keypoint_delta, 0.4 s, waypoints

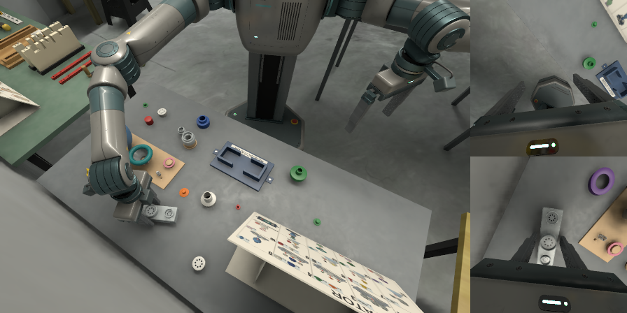R -276 689 215, 0 100 0, 11 0 99, 61. L 370 501 421, 0 100 0, -90 0 -43, 128. Base. Camera 713, -2 86 52, 100 2 0

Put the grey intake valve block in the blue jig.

R501500501502500525496500473
